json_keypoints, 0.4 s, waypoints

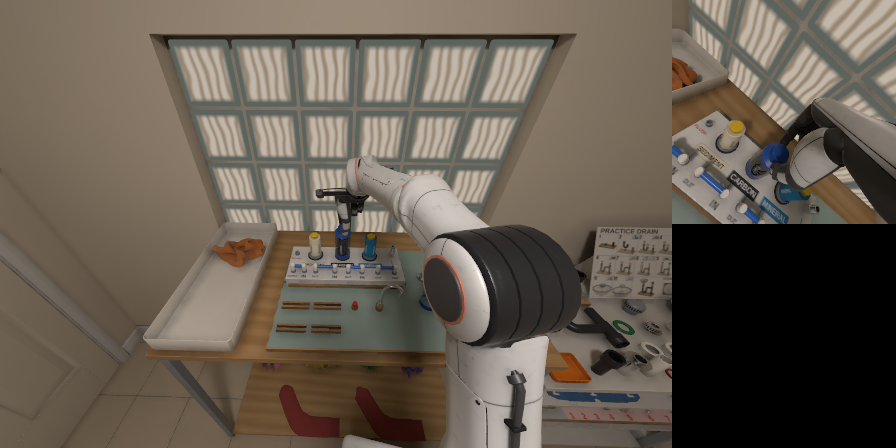R 703 278 197, 0 1 -100, 94 34 0, 21, tips 21 37 177, 22 96 178, 9 63 99, -14 58 89, -31 57 79. Base. Camera 28 174 697, 80 16 -58, 19 -98 0
{"arm": {"points": [702.2, 277.3, 317.4, 683.4, 271.3, 197.3, 721.6, 285.2, 197.5], "thumb": [21.1, 37.5, 176.6], "index": [21.6, 96.3, 177.9], "middle": [9.3, 62.6, 99.4], "ring": [-13.7, 58.1, 88.9], "little": [-30.8, 57.4, 79.2]}, "base": [0.0, 0.0, 0.000]}

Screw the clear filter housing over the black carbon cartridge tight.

{"arm": {"points": [702.7, 278.2, 317.3, 688.6, 273.2, 197.3, 717.0, 283.4, 197.4], "thumb": [-1.9, 46.2, 176.2], "index": [43.9, 87.9, 177.5], "middle": [9.2, 62.6, 99.0], "ring": [-13.8, 58.2, 89.1], "little": [-30.3, 58.0, 78.7]}, "base": [0.6, 0.6, 0.000]}
